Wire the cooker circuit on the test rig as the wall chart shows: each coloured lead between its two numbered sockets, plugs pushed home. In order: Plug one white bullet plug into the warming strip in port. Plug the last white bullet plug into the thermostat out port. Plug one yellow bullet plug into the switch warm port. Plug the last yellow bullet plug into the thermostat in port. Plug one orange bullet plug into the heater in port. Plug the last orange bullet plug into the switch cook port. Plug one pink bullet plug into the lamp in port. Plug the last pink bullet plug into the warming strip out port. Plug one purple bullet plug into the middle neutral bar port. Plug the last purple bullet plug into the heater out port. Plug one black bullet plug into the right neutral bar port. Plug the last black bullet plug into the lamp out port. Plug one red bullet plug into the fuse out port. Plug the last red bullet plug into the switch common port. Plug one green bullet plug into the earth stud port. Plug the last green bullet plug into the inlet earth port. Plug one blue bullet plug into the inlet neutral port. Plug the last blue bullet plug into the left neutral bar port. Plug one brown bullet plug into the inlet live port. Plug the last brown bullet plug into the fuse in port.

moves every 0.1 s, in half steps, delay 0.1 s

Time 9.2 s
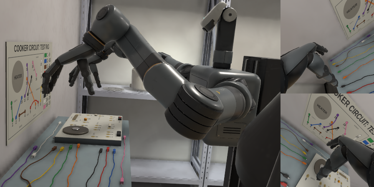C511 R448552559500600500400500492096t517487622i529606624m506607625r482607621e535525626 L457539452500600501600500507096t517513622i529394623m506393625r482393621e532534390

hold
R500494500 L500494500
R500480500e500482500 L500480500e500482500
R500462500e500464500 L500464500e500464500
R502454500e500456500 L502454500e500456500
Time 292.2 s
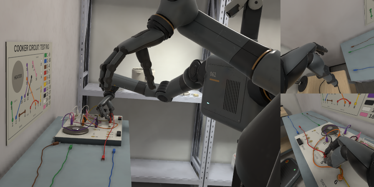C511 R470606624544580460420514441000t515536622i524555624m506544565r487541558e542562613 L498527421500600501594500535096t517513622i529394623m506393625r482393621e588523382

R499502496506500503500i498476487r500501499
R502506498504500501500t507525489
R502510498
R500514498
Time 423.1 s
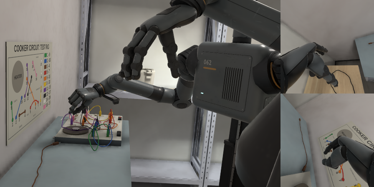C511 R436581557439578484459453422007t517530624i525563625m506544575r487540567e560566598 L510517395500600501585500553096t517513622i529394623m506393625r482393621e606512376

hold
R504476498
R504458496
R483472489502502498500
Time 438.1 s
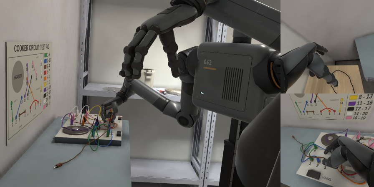C511 R472597590508579439400507497007t516530624i525563625m506544574r487540567e566582576 L510516395499600501584500554096t517513622i529394623m506393625r482393621e606512376

R472466440514454523500
R471478434514452525500
R471486430514452527500e466502498
R473492430512452527500e466504494
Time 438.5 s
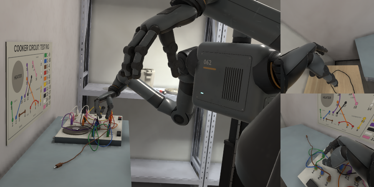C511 R467590577512587451408492463007t516530624i525563625m506544574r487540567e560581579 L510516395500600501584500554096t517513622i529394623m506393625r482393621e606512376

R475496430510454527500
R475498430510454529500
R475500430510454529500
R475502432508454529500
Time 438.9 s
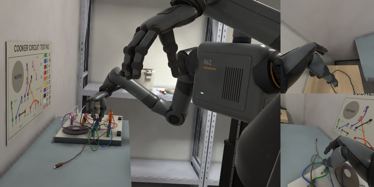C511 R461590562508592463430478432007t516530624i525563625m506544574r487540567e553581578 L510517395500600501584500554096t517513622i529394623m506393625r482393621e606512376

R475502432506454531500
R477504432504454532500
R479506434504454532500
R479508434504456532500
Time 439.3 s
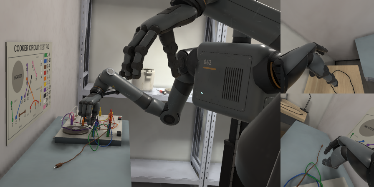C511 R456591547498595468464469412007t516530624i525563625m506544574r487540567e546581577 L510517395500600501584500554096t517513622i529394623m506393625r482393621e606512376

R479510434502456532500
R479510434500456532500
R477510434498456532500
R477512434498456534500
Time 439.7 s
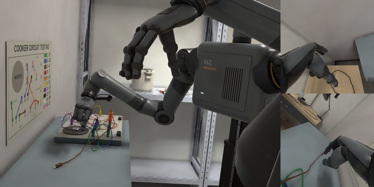C511 R451592535487593466498466406007t516530624i525563625m506544574r487540567e538581574 L510516395499600501584500554096t517513622i529394623m506393625r482393621e606512376

R479516436496456534500e462500473
R479518436494458534500
R479520434493458536500
R476524438491458535500
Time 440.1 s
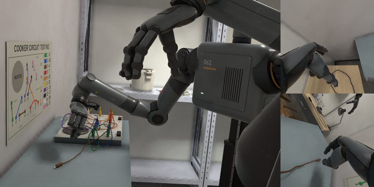C511 R446596518476586455541468415007t516530624i525563625m506544574r487540567e530580569 L510517395500600501584500554096t517513622i529394623m506393625r482393621e606512376

R478532440490458533500
R480540446490458531500 L500500500
R481546453490462529500
R486548467493478520500
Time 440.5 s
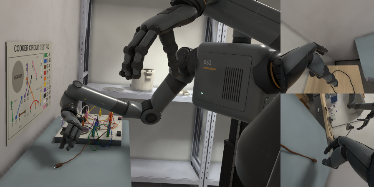C511 R441603505472575440572476436007t516530624i525563625m506544574r487540567e521578563 L510516395499600501584500554096t517513622i529394623m506393625r482393621e606512376

R491544479497492510500
R497526492500498504500
R500508498
hold
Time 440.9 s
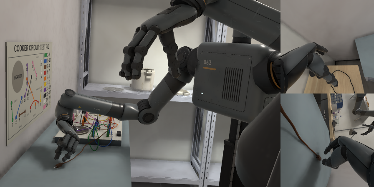C511 R439611501472572436578479442007t516530624i525563625m506544574r487540567e517577559 L510517395500600501584500554096t517513622i529394623m506393625r482393621e606512376

hold
hold
R500510500
R500520502
R500522502
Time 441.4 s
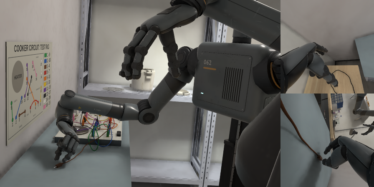C511 R439612501472572437578479441007t516530624i525563625m506544574r487540567e517577559 L510517395500600501584500554096t517513622i529394623m506393625r482393621e606512376

R500520500500502498500
R498516500
R500512500500500500500
R500506500
